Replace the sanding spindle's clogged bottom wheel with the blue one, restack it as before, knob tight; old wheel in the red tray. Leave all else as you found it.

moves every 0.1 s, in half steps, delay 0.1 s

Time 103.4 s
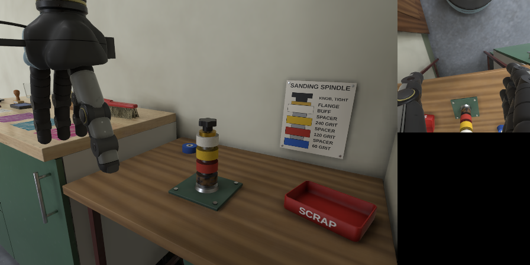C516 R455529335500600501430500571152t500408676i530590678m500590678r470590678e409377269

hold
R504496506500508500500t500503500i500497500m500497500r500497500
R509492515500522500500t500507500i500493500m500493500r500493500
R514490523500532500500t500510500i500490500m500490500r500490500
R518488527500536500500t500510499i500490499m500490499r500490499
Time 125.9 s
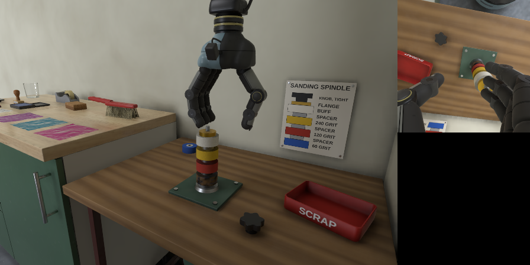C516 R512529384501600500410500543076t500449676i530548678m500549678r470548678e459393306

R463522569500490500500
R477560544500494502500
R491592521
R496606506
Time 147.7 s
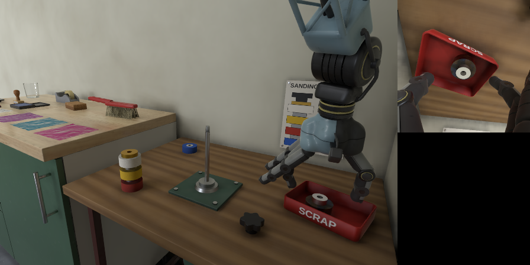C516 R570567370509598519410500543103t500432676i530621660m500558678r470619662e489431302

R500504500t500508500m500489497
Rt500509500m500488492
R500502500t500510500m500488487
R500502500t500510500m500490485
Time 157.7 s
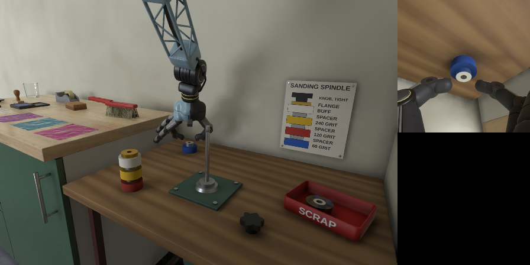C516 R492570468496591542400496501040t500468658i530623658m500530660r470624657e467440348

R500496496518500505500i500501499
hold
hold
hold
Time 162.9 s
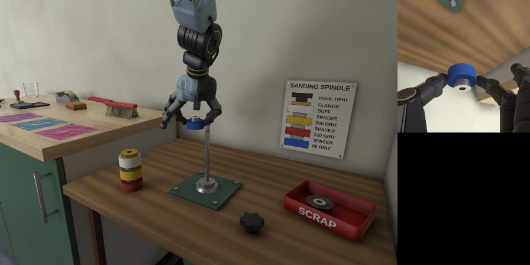C516 R498542432495585552400493501050t500459676i530596676m500532678r470596676e475410307

R519442402
R519442402
R520444404
R518450411
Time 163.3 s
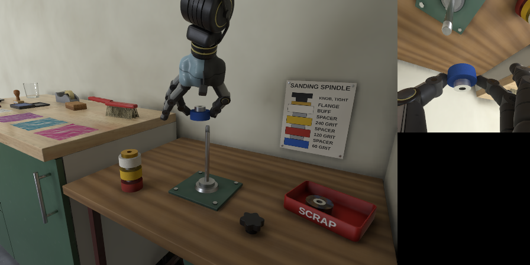C516 R501529411495585552400493501050t500459676i530595676m500532678r470594676e473400286

R517458421
R514482439
R509510457
R504530476e511510491
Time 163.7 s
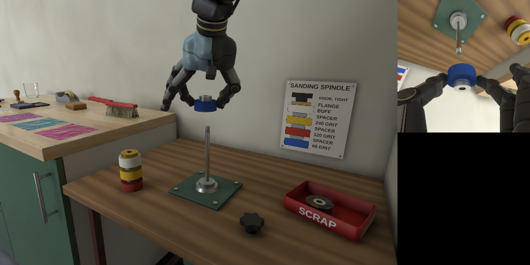C516 R504523396495585552400493501050t500459676i530595676m500532678r470594676e471397274

R501534490
R502524498
R502512500
hold
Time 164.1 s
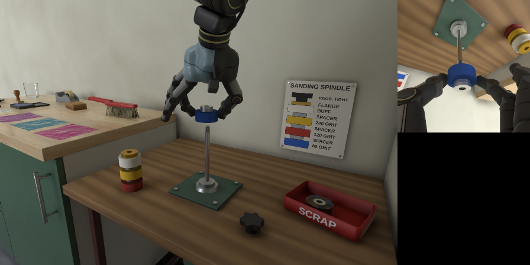C516 R505529394494585552400493501050t500459676i530595676m500532678r470594676e473399274

hold
R502508502
R504516502
R502524502
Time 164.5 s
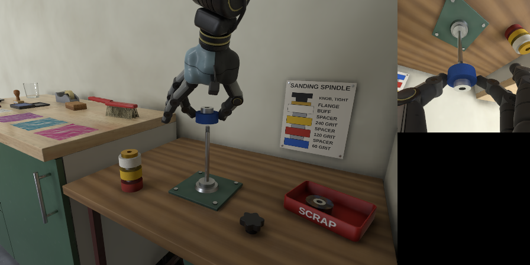C516 R505530394494586552400493501050t500459676i530595676m500532678r470594676e474400275

R500526502
R500528500
R500530500
R498530500
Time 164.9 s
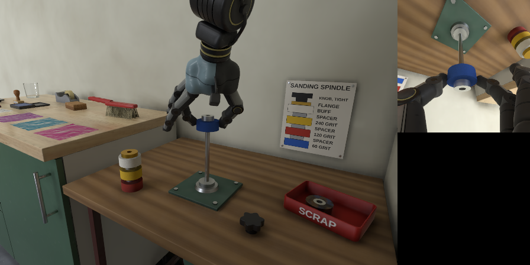C516 R505536394494586552400493501050t500459676i530595676m500532678r470594676e477404276

R500532500
R500544500
R500560500
R500574500
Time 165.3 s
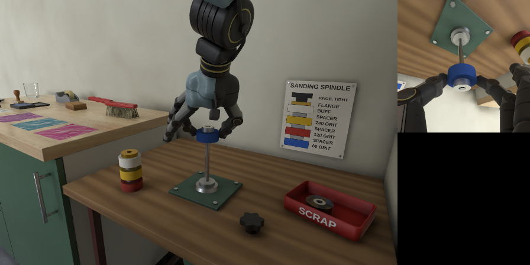C516 R505545394494586551400493501050t500459676i530595676m500532678r470594676e481409279

R500578500
R500582500
R498578500
R500562500
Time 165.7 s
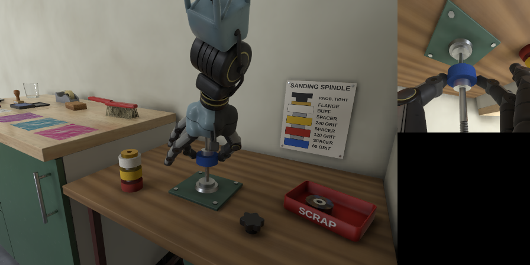C516 R505562394494585552400493501050t500459676i530595676m500532678r470594676e487420283

R500544500
R500528500
R498518500
R500508500
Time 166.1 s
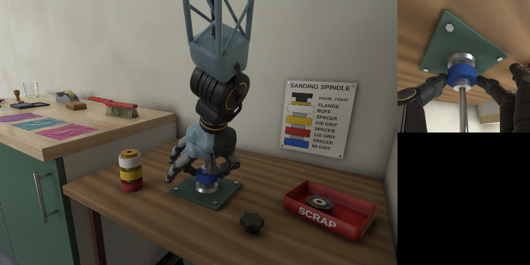C516 R505571394494585552400493501050t500459676i530595676m500532678r470594676e490425285

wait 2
R498502500t500508499m500488497
Rt500499500m500499500
Rm500501500
hold
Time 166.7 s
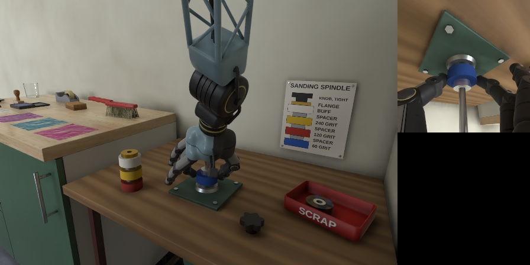C516 R505571394495585552400493501052t500457676i530595676m500533678r470594676e490425285

Rt500499500m500501500
R498498500i500502499m500501500r500502499
R498480500t500495500i500505497m500506500r500506498
R500458500t500491500i500517491m500511500r500517491
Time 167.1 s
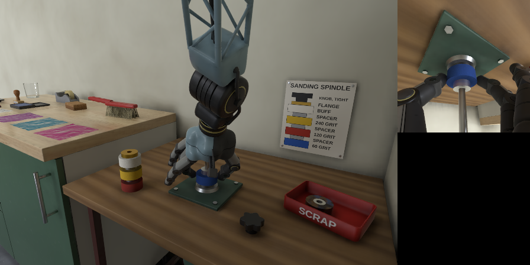C516 R505571394494586552400493501056t500456676i530596676m500534678r470595676e489424285

R500430500t500490500i500519489m500511500r500520489e473450488
R500410500t500495500i500518488r500519488
R500396500t500499500i500512491r500514490
R498394500498500502500t500503500i500510492r500509493
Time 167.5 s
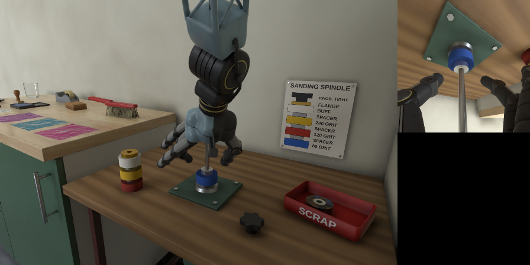C516 R505555394495586552400493501075t500447676i530616664m500545678r470617664e482412281

R490394501496502502500r500505495
R476398504492504501500t500503500i500503497r500503497
R452408503486510501500e423414521
R432424505478518503500i500501499e418420534
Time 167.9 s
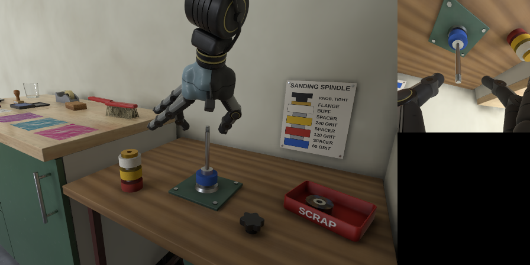C516 R502533395496588548400493504073t500450676i530623659m500546678r470621660e469395281

R418448508474520504500i500504496r500503497e421434546
R412470508472522502500e431450551
R410488506470522502500i500504496e447468552
R412496506470522502500r500503497e458480555
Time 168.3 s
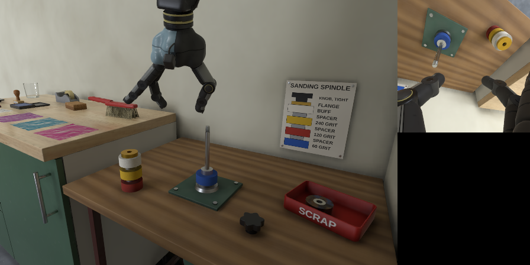C516 R484523396500595532402493521072t500450676i530622659m500546678r470620661e454384290

R412506506470522502500i500504496e470492556
R412516508472522502500r500503497e474498564
R418538508474522504500r500503497
R424560505476520504500r500506494
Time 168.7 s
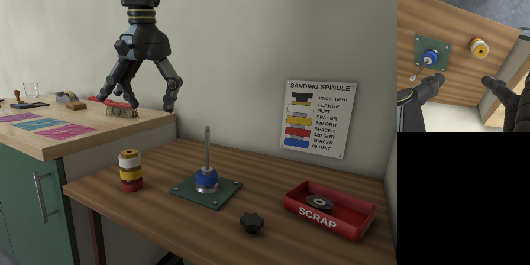C516 R465525397501599512407497537072t500451676i530622659m500546678r470618663e448383304

R444580504480514503500
R468590502488508501500
R488578501
R494554500
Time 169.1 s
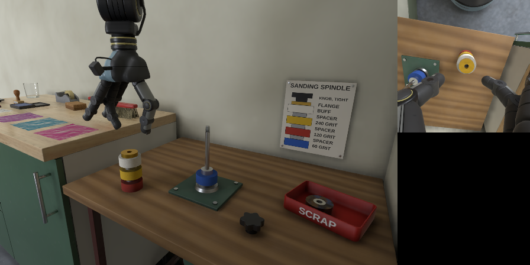C516 R455543397500600500411500546072t500451676i530622659m500546678r470619662e450390319

R498528498
hold
hold
hold
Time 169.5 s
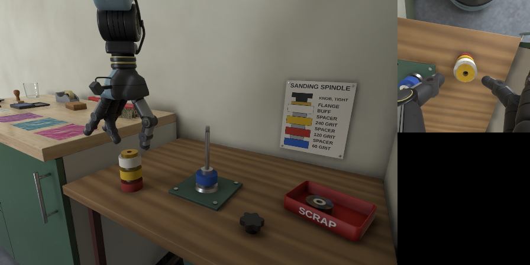C516 R455548397500600500411500546072t500451676i530622659m500546678r470619662e451392321

hold
Ri500503498r500505496
Rt500496501i500499500m500505501r500502498
Rt500483504i500489508m500518503r500492506
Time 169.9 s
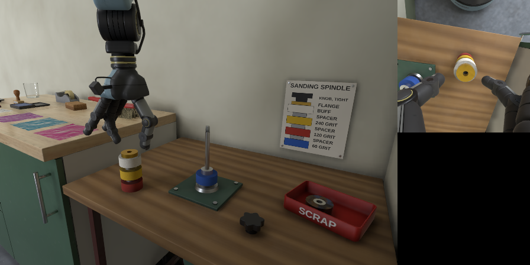C516 R455548397500600500411500546074t500450676i530623659m500547678r470620661e451392321

Rt500470503i500477515m500527502r500484511
Rt500461499i500472517m500536499r500477513
Rt500473497i500478512m500524498r500486507
Rt500486497m500515498r500494502
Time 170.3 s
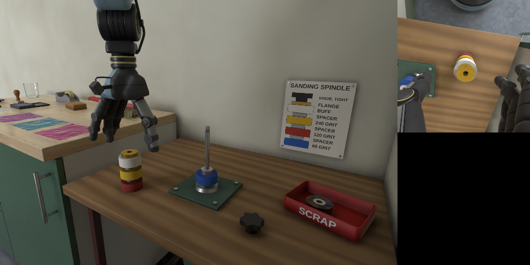C516 R455548397500600500411500546146t500414678i530596676m500583680r470593679e451392321

Rt500493497m500507498r500502498
Rr500505497
Rt500498498i500498500m500501499r500500497
R500512500t500503499i500495500m500496499r500497497
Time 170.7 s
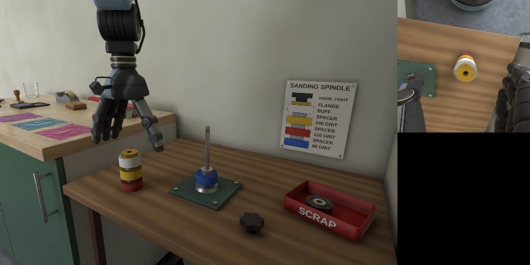C516 R455548397500600500411500546152t500408676i530590678m500589678r470589681e451392321

R500530500t500507500i500492500m500492500r500493498
R500552502t500509500i500491500m500490500r500493498
R498568502t500510500i500490500m500490500r500491499
R500576500t500510500i500490500m500490500r500490499
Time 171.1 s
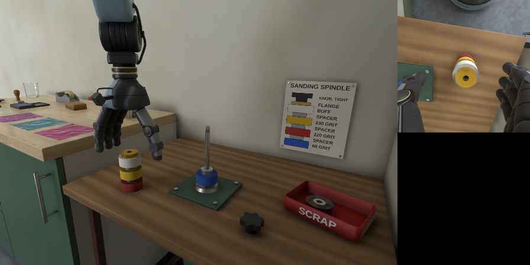C516 R455558398500600500411500546137t500418676i530579678m500578678r470579679e453398326

R500578500500500500500t500508500i500489500m500490500r500490500
R500570500t500506500i500489500m500489500r500490500
R498560498t500506500i500489500m500489500r500489500
R500544498t500507500i500489500m500489500r500489500
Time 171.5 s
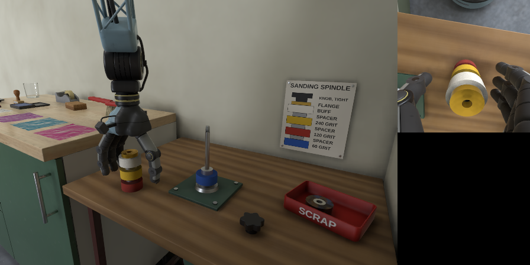C516 R455573398500600500411500546115t500427676i530566678m500565678r470566678e456407335

R500532500t500508500i500489500m500489500r500489500
R500518500t500509499i500489500m500488500r500489500
Rt500509500i500489500m500495500r500489500
Rt500510500i500495500m500495500r500495500
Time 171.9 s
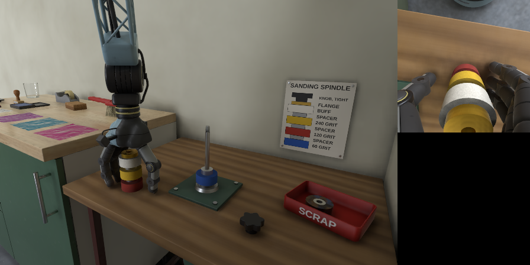C516 R455578398500600500411500546094t500436676i530553678m500552678r470553678e456410338

Rt500510500i500496500m500496500r500496500
Rt500510500
Rt500499500m500499500
Rt500504500i500496500m500496500r500496500
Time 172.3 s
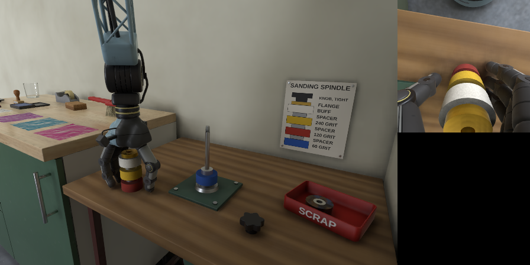C516 R455578398500600500411500546082t500444676i530549678m500549678r470549678e456410338

Rt500501500i500499500m500499500r500499500
Rt500504500
Rt500506500i500498500m500497500r500498500
Rt500509500i500494500m500494500r500494500
Rt500511500i500491500m500491500r500491500
R500498500t500512500i500489500m500489500r500489500
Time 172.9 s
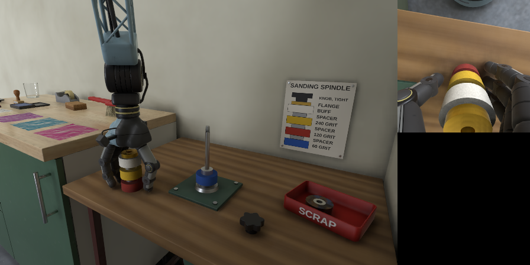C516 R455578398500600500411500546070t500451676i530544678m500544678r470544678e456410338

Rt500512500i500488500m500488500r500488500
Rt500512500i500488500m500501500r500488500
Rt500501500i500488500r500488500
Rt500504498i500499499m500495499r500499499
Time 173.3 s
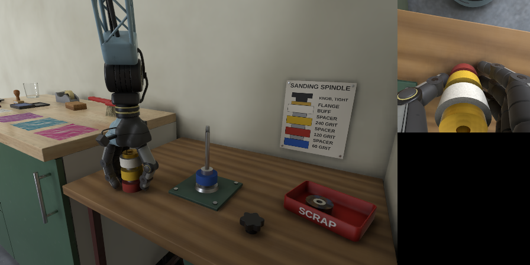C516 R455577398500600500411500546055t500462677i530531678m500540679r470531678e456409338

Rt500509497i500499499m500487498r500499499
Rt500519495i500497498m500486498r500497498
R500498498500500502500t500520494i500494498m500486497r500495498
R500496498502500504500t500520494i500493498m500484497r500494498
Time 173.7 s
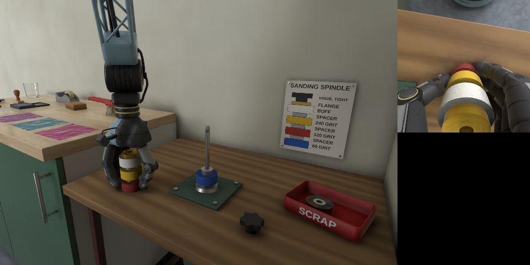C516 R455577398500600500411500546052t500465676i530527677m500540679r470527677e457410337

R502486500502500504500t500518495m500481497r500495499
R502474500m500480496
R504456500e506478468
R508436499500502502500
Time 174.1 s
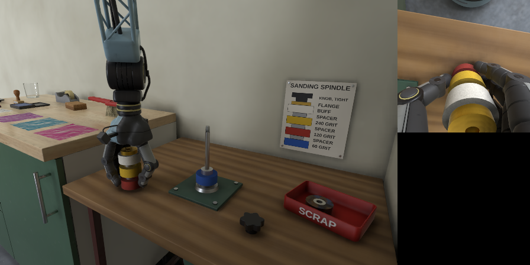C516 R455574398498600501411497546052t500466675i530527677m500541679r470526677e458407332

R526422498500508502500
R546414497500514500500
R566414495500518500500
R580418497500522500500
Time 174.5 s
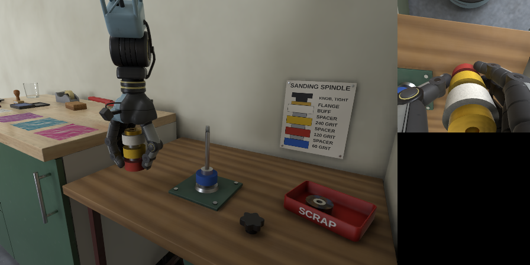C516 R462557397498600502415497552052t500466675i530526677m500541679r470526677e458399321

R588424494500524502500
R586428496500524502500
R588426496498524500500
R588426496498524500500
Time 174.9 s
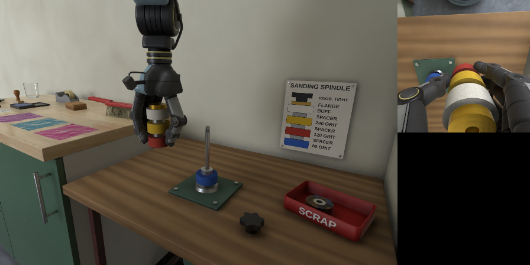C516 R480541396497600502425496566052t500466675i530526677m500541679r470526677e459394311

R584428498500522500500
R580432497500522500500
R570442497500520498500
R558460498500516498500
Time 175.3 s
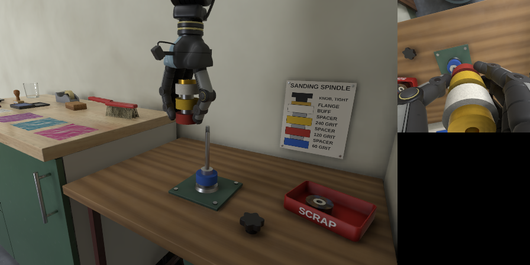C516 R498527395497600502437497578052t500466675i530526677m500541679r470526677e460393306

R542484497500512500500
R530510498500508500500
R518526499
R508530499
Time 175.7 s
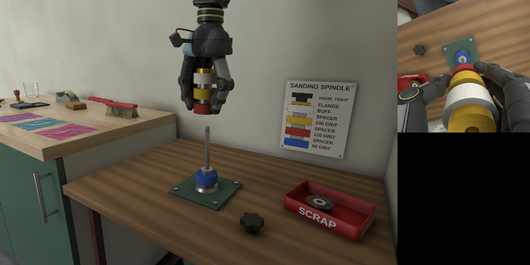C516 R506525394498600502443497582052t500466675i530526677m500541679r470526677e462395306

R500522500
hold
R500500500500502500500
hold
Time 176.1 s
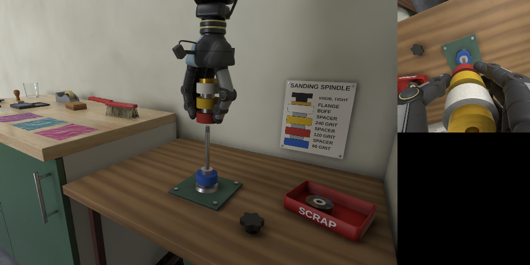C516 R507529394498600502443497582052t500466675i530526677m500541679r470526677e463397307

R500498498
hold
hold
R500506500502500500500
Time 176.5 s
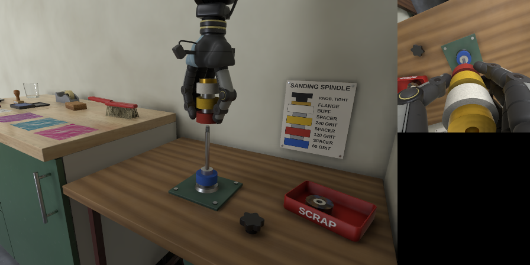C516 R507529394498600502444497583052t500466675i530526677m500541679r470526677e463397307

R498518500
R498524498502500500500
R500524500
R500528498e514516501
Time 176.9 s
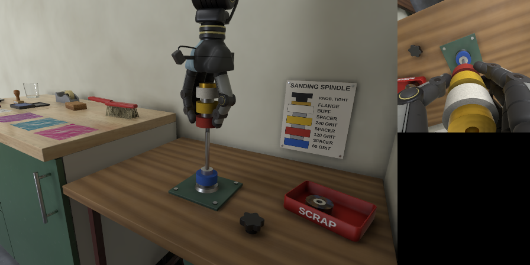C516 R507533394498600503444496583052t500466675i530526677m500541679r470526677e465398308

R500534500t500516496i500494498m500479495r500495498
R500542500
R498548500
R500552498
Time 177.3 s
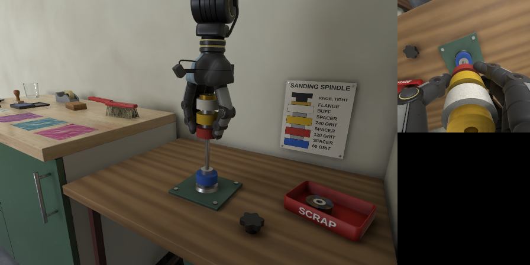C516 R507542394498600503444496583052t500465675i530526677m500540679r470525676e468403310

R500552498
R500554498
R500554498
R500548498
